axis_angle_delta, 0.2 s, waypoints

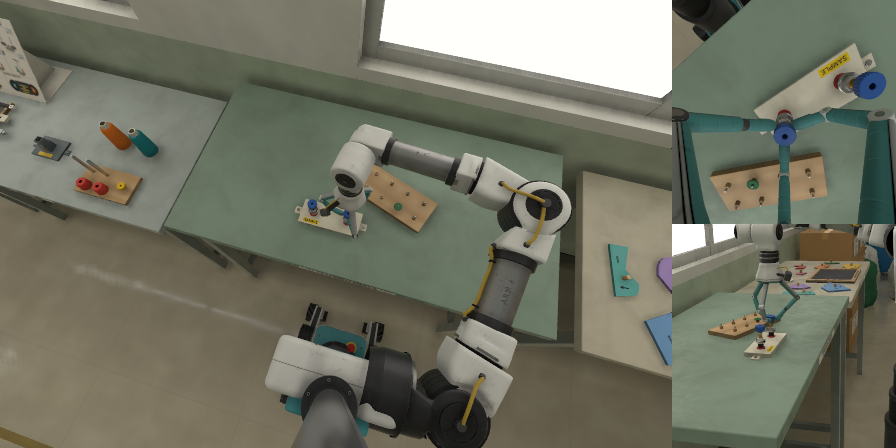R 438 76 945, 0 0 -100, 90 44 0, 26, tips 0 -18 167, 17 9 167, -17 11 167. Camera 94 11 1804, 35 10 -93, 28 -96 0

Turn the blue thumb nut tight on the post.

position: 0.0 0.0 0.0; rotation: 0.00 0.00 -1.00 66.6; gripper: 0.9; thumb: 0.0 0.5 -0.3; index: -0.9 -0.4 -0.4; middle: 0.8 -0.5 -0.4
